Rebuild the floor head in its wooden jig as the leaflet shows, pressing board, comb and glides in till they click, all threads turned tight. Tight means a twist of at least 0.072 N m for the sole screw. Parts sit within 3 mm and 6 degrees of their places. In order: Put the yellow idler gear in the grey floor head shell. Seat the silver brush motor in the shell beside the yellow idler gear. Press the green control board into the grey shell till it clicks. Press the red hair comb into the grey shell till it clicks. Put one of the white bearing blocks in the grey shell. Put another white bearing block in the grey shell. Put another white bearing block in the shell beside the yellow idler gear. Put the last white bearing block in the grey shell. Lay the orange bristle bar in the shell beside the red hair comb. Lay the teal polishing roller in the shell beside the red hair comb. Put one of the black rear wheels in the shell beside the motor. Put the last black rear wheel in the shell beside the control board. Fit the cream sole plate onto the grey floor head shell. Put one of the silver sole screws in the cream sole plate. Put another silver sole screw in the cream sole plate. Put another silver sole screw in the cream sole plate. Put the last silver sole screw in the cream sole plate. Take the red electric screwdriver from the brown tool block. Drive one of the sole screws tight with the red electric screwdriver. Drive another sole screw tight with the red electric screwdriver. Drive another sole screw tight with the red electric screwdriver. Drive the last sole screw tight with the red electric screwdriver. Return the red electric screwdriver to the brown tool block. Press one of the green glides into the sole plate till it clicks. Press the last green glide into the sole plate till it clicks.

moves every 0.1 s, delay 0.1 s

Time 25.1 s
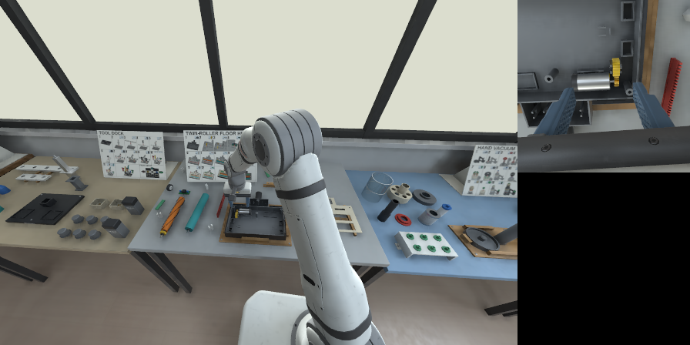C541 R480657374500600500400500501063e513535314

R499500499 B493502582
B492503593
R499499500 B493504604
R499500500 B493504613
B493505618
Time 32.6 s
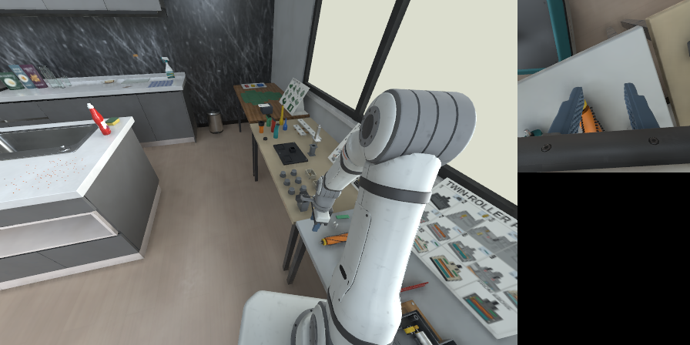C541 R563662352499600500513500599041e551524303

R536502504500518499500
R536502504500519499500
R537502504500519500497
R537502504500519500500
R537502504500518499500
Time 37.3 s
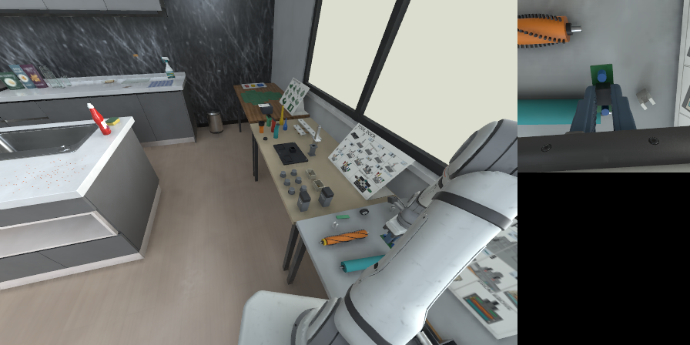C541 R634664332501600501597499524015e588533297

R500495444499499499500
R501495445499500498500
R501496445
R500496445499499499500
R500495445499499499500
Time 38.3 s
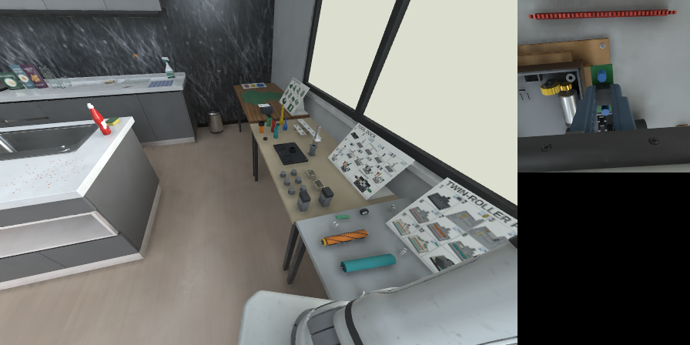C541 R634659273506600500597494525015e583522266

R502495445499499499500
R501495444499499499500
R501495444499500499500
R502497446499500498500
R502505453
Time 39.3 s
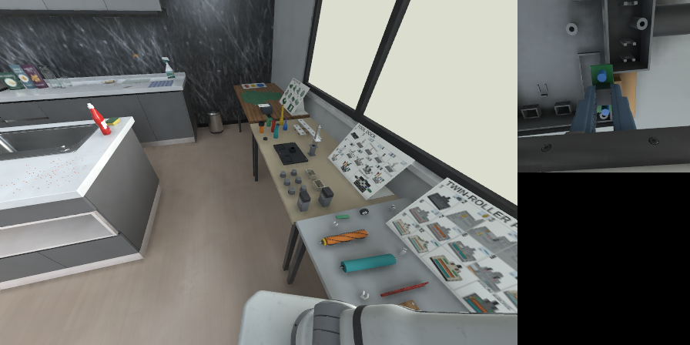C541 R634664230509600500596492526015e585524245

hold
hold
hold
R494509499500501500500
R488518497500502500500
R490521497
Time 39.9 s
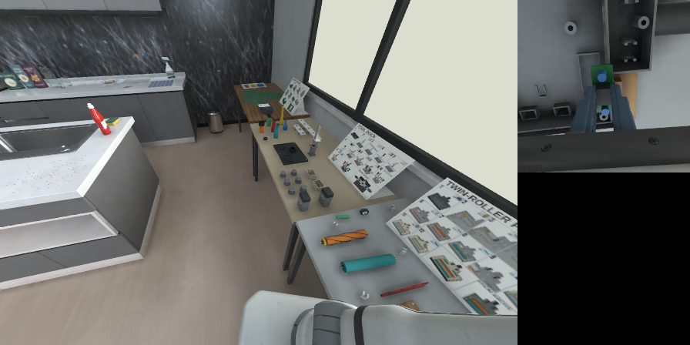C541 R634666229509600499596492526015e587525244

R497517499
R499511500
R500506500
hold
R500501501
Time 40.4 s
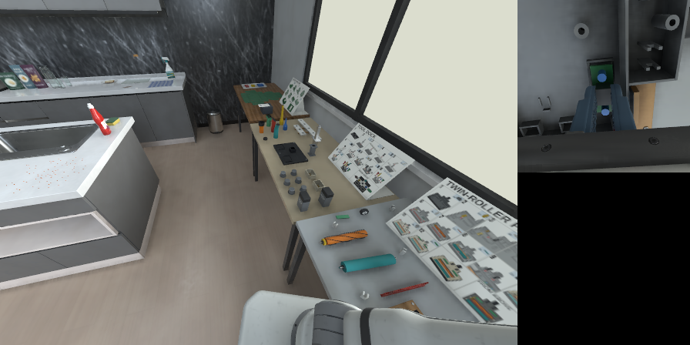C541 R631674229509600499597492525015e593528241

R498501502
R497501502
R498501501500501501500
R499501501500500502500
R500501500500500503500
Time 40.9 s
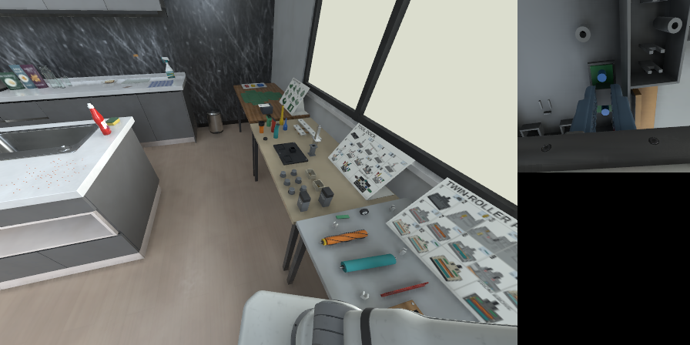C541 R631674229509600499597492524015e593529241

R500502500500500504500
R501502500501500505500
R501502500501500504500
R501502499500500503500
hold
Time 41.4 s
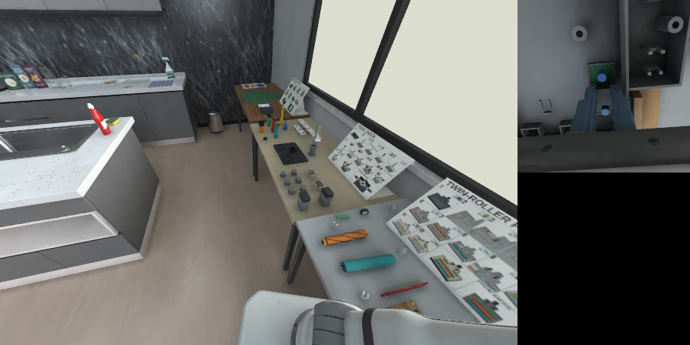C541 R631675229502600500597498524015e596530241

hold
R501502500500500500500
hold
hold
R501505500
R501507500
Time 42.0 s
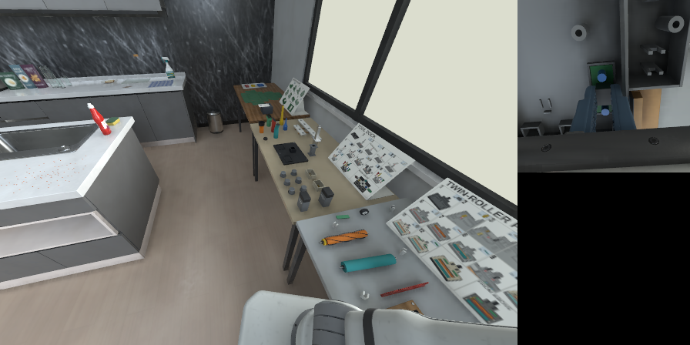C541 R631675229500600500597500524015e597530241

R501509500
R501510499
R501511499
R501510500
R501507500
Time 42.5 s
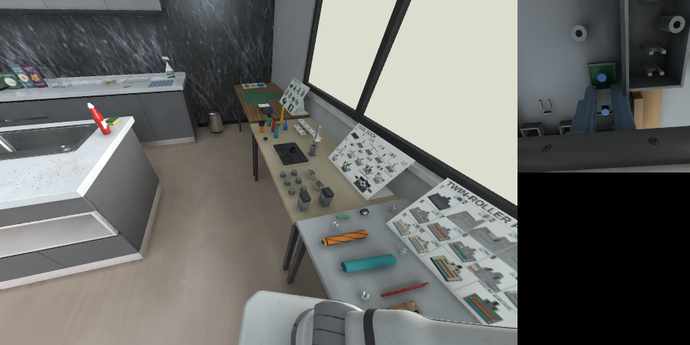C541 R631675229500600501597500524015e598531240

R501503500
R501501500
R501499500
R501498499
hold
hold
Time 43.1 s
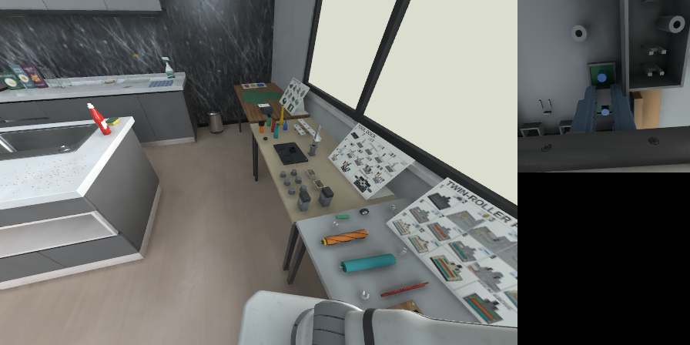C541 R631675229500600500597500524015e596530241

R500499500
R500499500500500500510
R500499500500500500505
hold
hold
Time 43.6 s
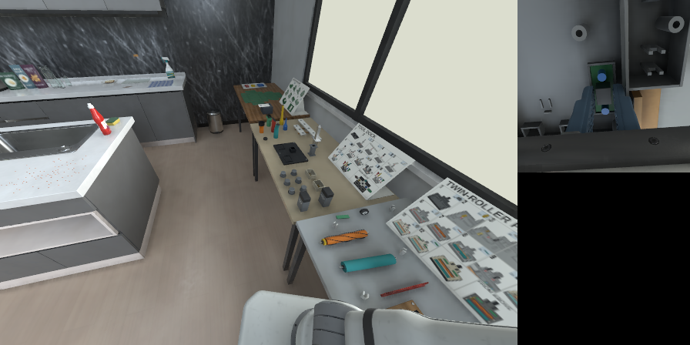C541 R631675229500600500597500524021e596530241

R500498501
R500487501
R499474501500501500500
R498466505500504500500
R497467510500507500500
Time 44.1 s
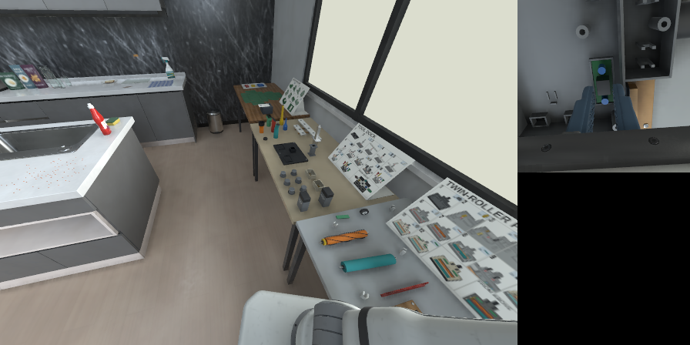C541 R631667229500600500597500523020e591527243

R496479517500512500500
R495493523500517500500
R494500526500519501500
R494501526501519500500
R494500526501519500500
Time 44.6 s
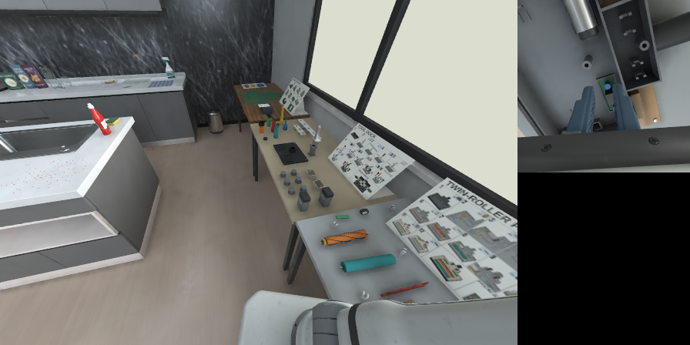C541 R629660240500600499600500496020e582521250

R494500526500519500500
R495500526500519500500
R494501526501519500500
R494500526501519500500
R494500526500519500500
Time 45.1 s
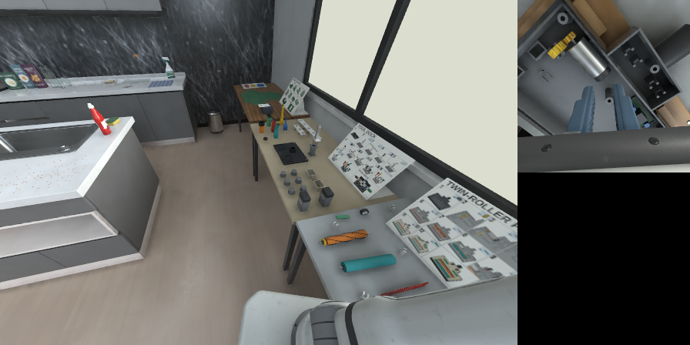C541 R626660254500600500592500461020e580520256

R494500526500518500500
R494500525501518500500
R494500525501519500500
R494500526501519500500
R494500526501519500500
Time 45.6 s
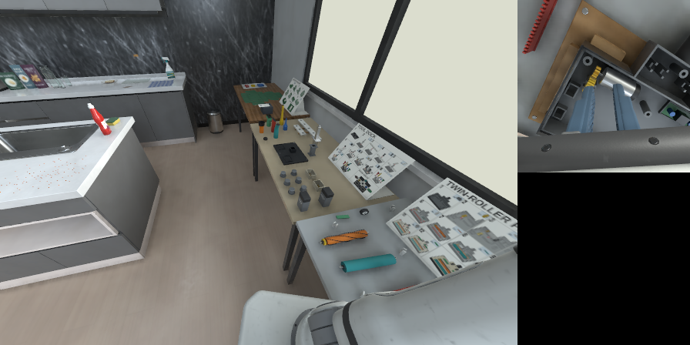C541 R622660268500600499573500432020e578520262

R494500526501519500500
R494501526500519500500
R494501526500519500500
R494500526501519500500
R494500525501518500503
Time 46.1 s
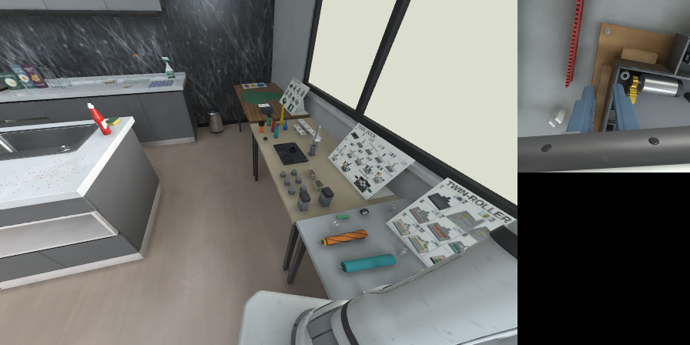C541 R619661282500600499545499411020e577520269

R495502523501517501500
R496504520501515501500
R498510512500509500500
R499514505500504500500
R499511501
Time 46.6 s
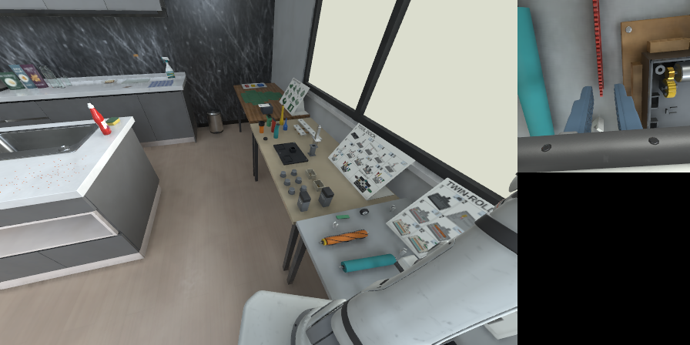C541 R617664292500600499522499403023e578521274

hold
hold
hold
hold
R510504503
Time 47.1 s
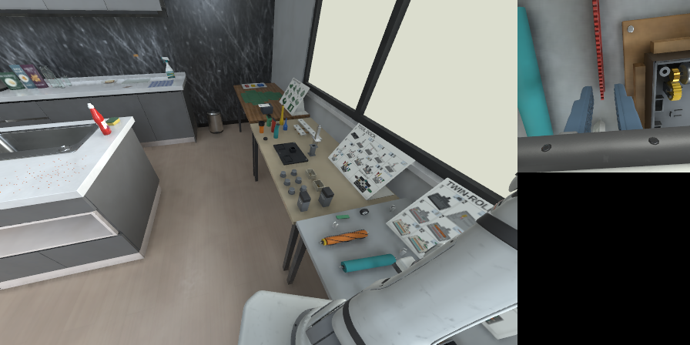C541 R617666292500600500522500402023e581522276

R520508505
R528511508500501500500
R531513509500502500500
R526516507
R518518504
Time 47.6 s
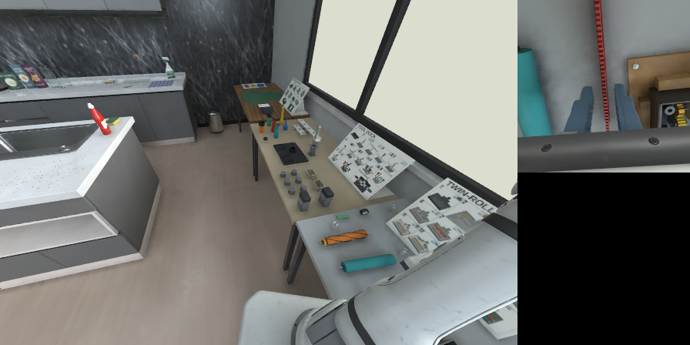C541 R629671295499600500520500402023e590527279

R508515502
R502511501
R500506500
R500502500
hold
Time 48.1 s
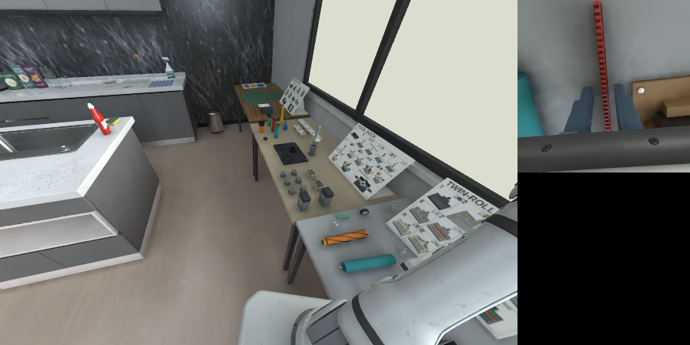C541 R632677296500600500520500402023e597533282

R500500500500501500477
hold
hold
hold
hold
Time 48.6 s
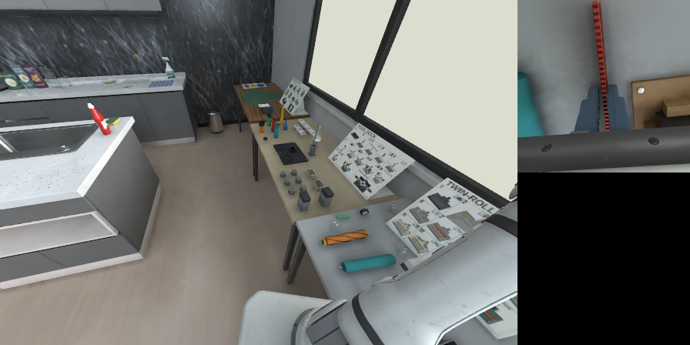C541 R632677296500600500519500402004e598533282

hold
hold
hold
R500489500
R500478500
R499471500
